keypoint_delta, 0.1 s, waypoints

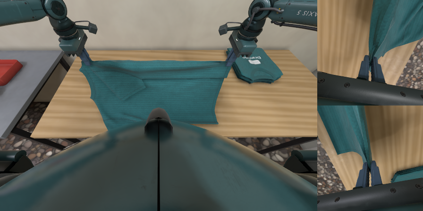R 311 348 452, 0 100 8, 0 -8 100, 6. L -313 345 454, 0 100 10, 0 10 -100, 7. Base. Head 0 57. Camera 1417, 0 84 54, 100 0 0

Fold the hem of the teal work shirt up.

R501505518500500497500499506 L500504518499501497499500506 B500500500 E500499
